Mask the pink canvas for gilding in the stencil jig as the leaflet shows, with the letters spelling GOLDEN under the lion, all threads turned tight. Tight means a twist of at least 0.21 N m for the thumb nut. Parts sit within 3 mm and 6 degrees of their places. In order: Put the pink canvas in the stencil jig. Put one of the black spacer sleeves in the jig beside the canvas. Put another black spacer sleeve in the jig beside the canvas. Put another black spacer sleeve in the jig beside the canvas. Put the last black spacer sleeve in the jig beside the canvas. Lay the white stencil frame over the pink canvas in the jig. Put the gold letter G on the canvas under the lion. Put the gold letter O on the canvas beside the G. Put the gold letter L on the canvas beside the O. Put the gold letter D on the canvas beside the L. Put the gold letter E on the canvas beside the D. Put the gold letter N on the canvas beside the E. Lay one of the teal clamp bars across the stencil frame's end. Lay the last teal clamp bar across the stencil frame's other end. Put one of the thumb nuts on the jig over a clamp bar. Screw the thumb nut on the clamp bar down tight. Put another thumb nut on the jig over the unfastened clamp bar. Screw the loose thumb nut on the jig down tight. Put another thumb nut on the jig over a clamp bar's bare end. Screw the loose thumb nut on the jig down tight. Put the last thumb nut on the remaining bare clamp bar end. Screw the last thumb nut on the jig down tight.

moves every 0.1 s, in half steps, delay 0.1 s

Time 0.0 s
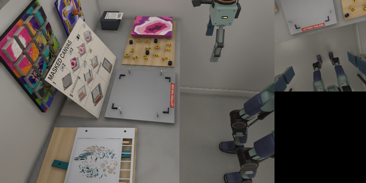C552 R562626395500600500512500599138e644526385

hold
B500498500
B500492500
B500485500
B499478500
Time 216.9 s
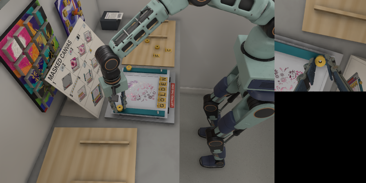C552 R470682372501600500402501479027e543576404

R498500499500606500500
R500500500500606500500
R500500500502604501500
R500500500502608501500
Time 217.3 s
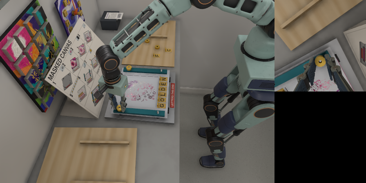C552 R470682372501600499417501555027e544574399

R500500500500606500500
R500500500501606498500
R500500500501606498500
R500500500500606500500
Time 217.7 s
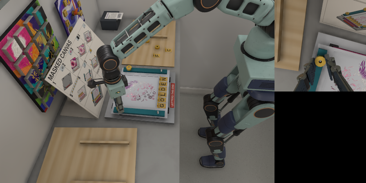C552 R470682372501600500481501598027e546574394

R500500500502608501500
R500500500503606499500
R500500500500606500500
R498500499500606500500
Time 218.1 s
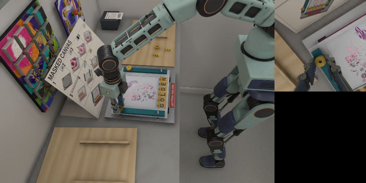C552 R470682372501600500558500582027e547574389

R498500499501606498500
R498498499502606501500
R498498499502604501500
R498498499500606500500
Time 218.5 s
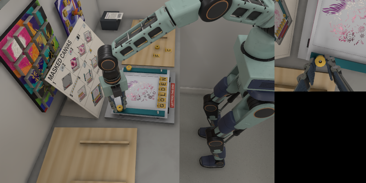C552 R470682372501600500599500516027e549575384

R498498499500608500500
R498498499500600500510
R498498499500560500509
R498500499503522499500
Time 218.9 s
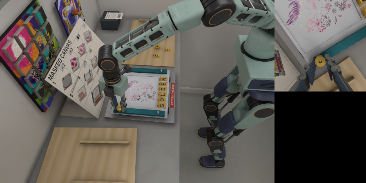C552 R470682372500600499584499446032e550576380

R500502500
R500500500500492500500
R501500503500454500500
R501500503500412500500
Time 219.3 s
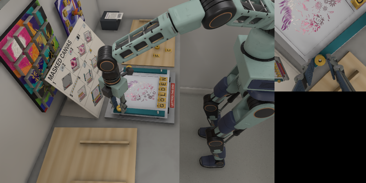C552 R470682372501600500585500447036e550577380

R500500500498394499500
R500500500498390499500
R500500500499390502500
R500500500499390502500
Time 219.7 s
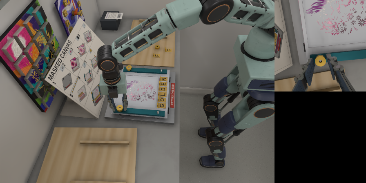C552 R470682372501600500597499523036e548575385

R500498500500392500500
R500500500500392500500
R500500500500390500500
R500500500500390500500
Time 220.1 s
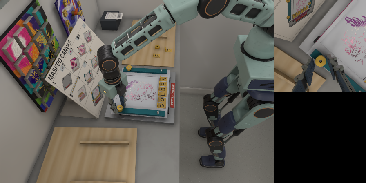C552 R470682372500600500549500587036e547574391

R500500500500390500500
R500500500500390500500
R500500500498392499500
R500502500498392499500
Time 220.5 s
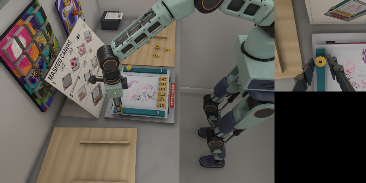C552 R470682372500600500470500595036e545574396

R500502500500390500500
R500500500500390500500
R500500500500390500500
R500500500500392500500
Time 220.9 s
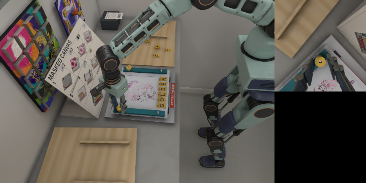C552 R470682372501600500410501543036e543575402

R500500500500390500500
R500500500500390500500
R500500500500392500500
R500500500500392500500
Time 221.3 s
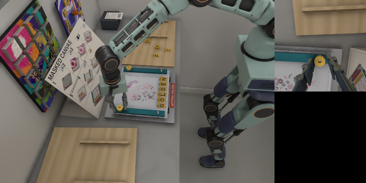C552 R470682372501600500407501463036e542577406

R501500498498390499500
R500500500498390499500
R500500500499388502500
R500500500499390502500
